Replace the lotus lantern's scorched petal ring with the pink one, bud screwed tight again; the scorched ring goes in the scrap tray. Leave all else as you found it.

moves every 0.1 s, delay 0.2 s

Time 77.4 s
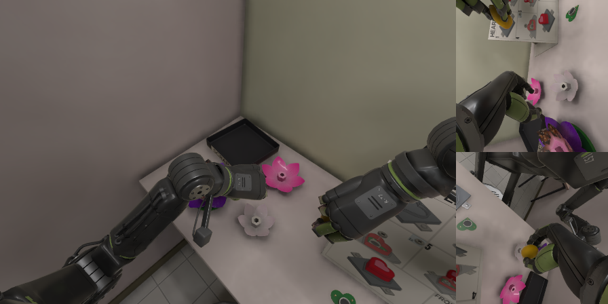C549 R550598296497592540419521445028t515526624i524569625m506569626r490543556l478541551e632554253 L510622326501589545400501499023t515480624i515427625m506457574r490460566l479461559e433620277 E507549

Rt501512497 L461503527501498500500e476493497
L466503523501498501500
L474502518
L483501511
L490500506501499500500
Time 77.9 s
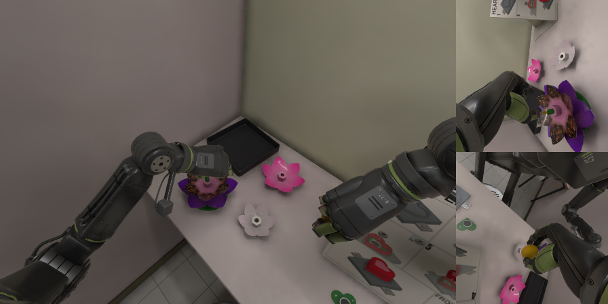C549 R551598296497592540419521445028t515526624i524569625m506569626r490543556l478541551e632554253 L489623341498588547400500496023t515480624i515427625m506457574r490460566l478461560e419615277 E507549

L495499502
L497499500
hold
hold
hold
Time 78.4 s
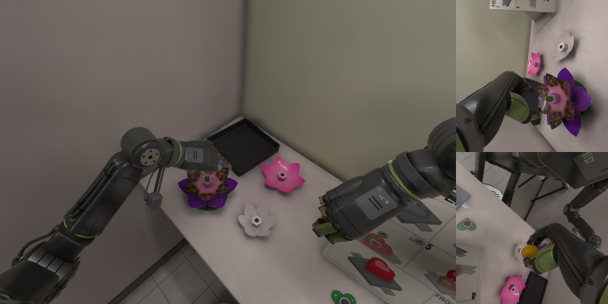C549 R551598296497592540419521445028t515526624i524569625m506569626r490543556l478541551e632554253 L484623345497588547400500495023t515480624i515427625m506457574r490460566l478461560e416614277 E507549

L499501499
L499503499
L499505499
L499508499
L499512499
L500514499
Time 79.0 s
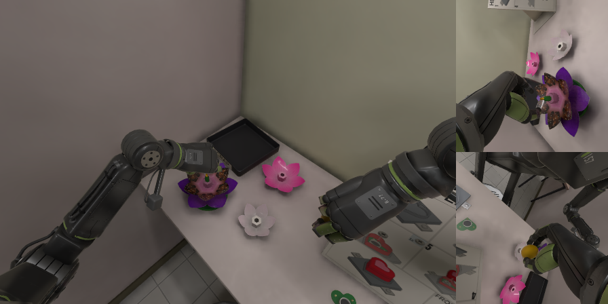C549 R551598296497592540419521445028t515526624i524569625m506569626r490543556l478541551e632554253 L483626345497588547400500495023t515480624i515427625m506457574r490460566l478461560e415614276 E507549

L500516499
L500518499
L499517499
L499515499t500495500i500505500
L500509500
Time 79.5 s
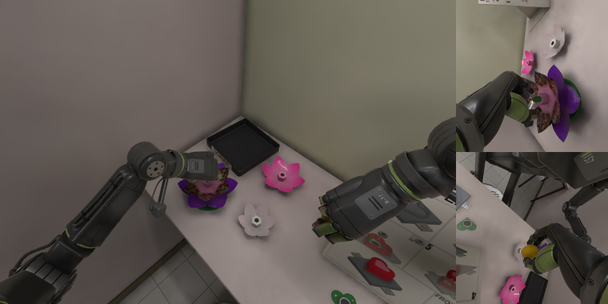C549 R551598296497592540419521445028t515526624i524569625m506569626r490543556l478541551e632554253 L483635345497588547400500495023t515480624i515427625m506457574r490460566l478461560e415616272 E507549

L499507500i500505500
Lt500496500i500505500
L498502501i500505500
Lt500497500i500505500
Lt500496500i500503500
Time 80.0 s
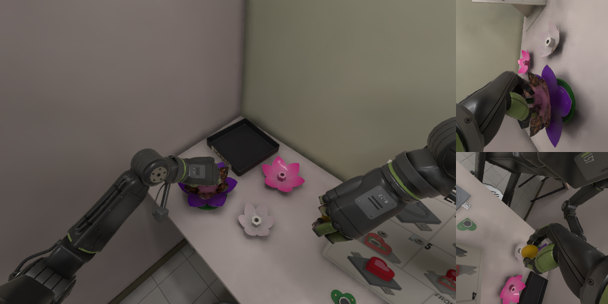C549 R551598296497592540419521445028t515526624i524569625m506569626r490543556l478541551e632554253 L483639345497588548400500495014t515474624i515433625m507457573r490460566l478461560e415617270 E507549

Lt500495499i501505499r500500499l501500499
Lt501489497i502511496m500500497r500500497l501499497
L499497500t501486496i502515495
L499494500t500489497i501511497m500500497r500500497l501500497e503501501
L499490499t500488497i501511497m500500497r500500497l501500498
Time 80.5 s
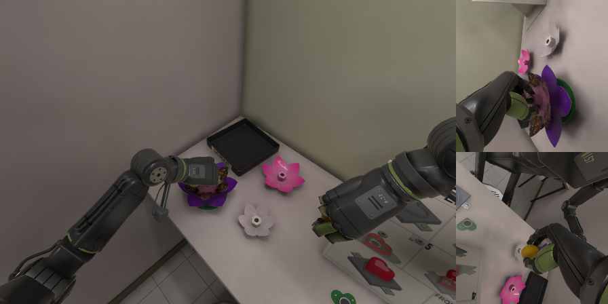C549 R551598296497592540419521445028t515526624i524569625m506569626r490543556l478541551e632554253 L483639345497588547400500495011t515472624i516436625m507456571r490460564l479461557e415617270 E507549

L499487498t500491498i501509498m500500497l501500498
L500482499t501493498i501508498m500500497r500500497l500500498
L500479499m500500497l500500498
L499479499m500500497r500499497l500500498
L499479499m500500497l500499498
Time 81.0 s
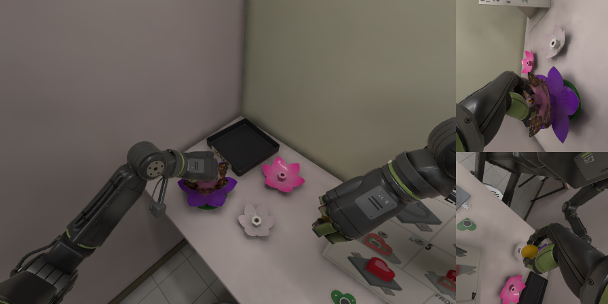C549 R551598296497592540419521445028t515526624i524569625m506569626r490543556l478541551e632554253 L484632345497588548400500495011t515472624i515436625m507456568r490460560l479461555e416616272 E507549

L499479499
L499481499
L499486499m500499499r500499499l500499499
L500492499
L500495499
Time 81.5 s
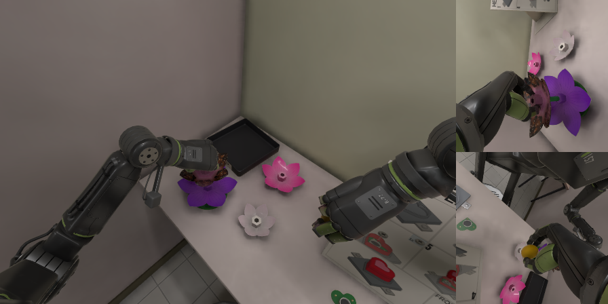C549 R551598296497592540419521445028t515526624i524569625m506569626r490543556l478541551e632554253 L483622345497588547400500495011t515472624i515436625m507456564r490459558l478460552e415614277 E507549

hold
hold
hold
L502499504500499500500
L506499510500497500500
L512499519500493500500
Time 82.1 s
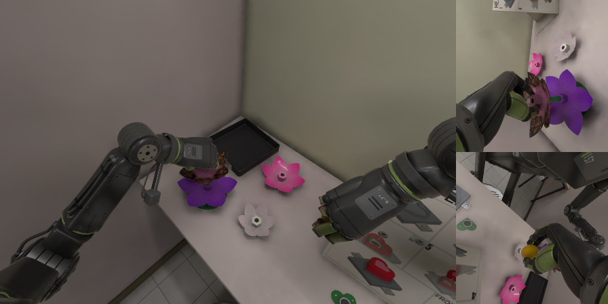C549 R551598296497592540419521445028t515526624i524569625m506569626r490543556l478541551e632554253 L483620345497588547400500495012t515472624i515436625m507455564r490458557l478459552e415613278 E507549

L518499528500490500500
L524498536500488500500t500492499i501509498r500499499e537498522
L526498541501486500500t501490498i502510497e542495524
Rt502513497i498493498m500494498 L528498543501485500500t501488497i502512496m500500499e540490526
L528498543501485500500t501486496i502513496e531481530
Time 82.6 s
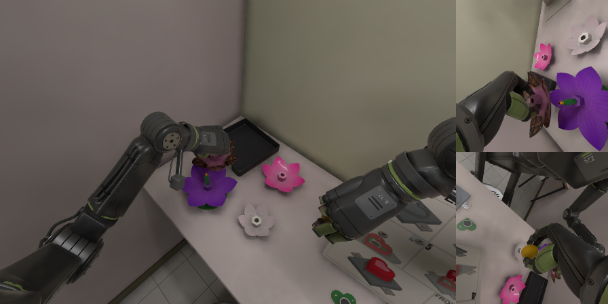C549 R551598296497592540419521445028t515526624i524569625m506569626r490543556l478541551e632554253 L491621357491588546402500481012t515473624i515436625m507455564r490458557l478459552e427612287 E507549

R499498499 L527498542501485500500t501484496i502515496l500499499e523472533
Rt501513497 L526500541501486500500t501483495i502516495e522468531
Rt501514497i499492498 L522505538502488500500r499499499e527474523
L519510533502489500500i503517494e531482513
L514519523501492500500
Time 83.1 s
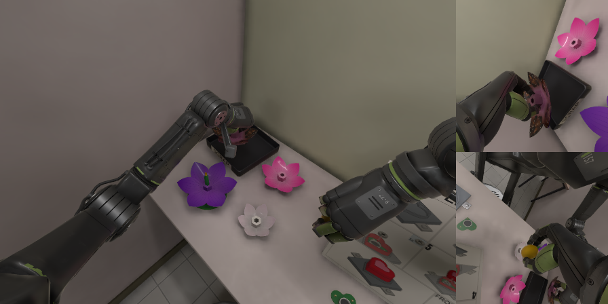C549 R551598296497592540419521445028t516526624i523569625m506569626r490543556l478541551e632554253 L505621381478588542411499454011t515472624i515436625m507455563r490458556l478458551e444601303 E507549

L510527516501495499500
L505535510
Rt500513497i499493499m500495498 L501539505
L500538502
L500533501
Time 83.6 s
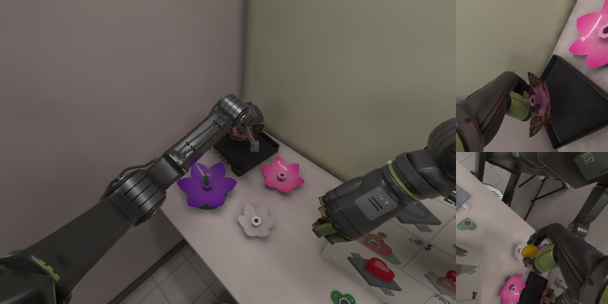C549 R550598296497592540419521445028t516526624i524569625m506569626r490543556l478541551e632554252 L512634393472588539418500443011t515472624i515437625m507455563r489457556l478458551e457596305 E507549

Rt501512497 L500525500
Rt501511497 L499516499t501489497i502511497e504499501
Ri499494498 L499510499t501493498i501507498e501497503
Rm500496499 L498506499t500495499i500505499e500497503
Lt500498500i500502500e501498502
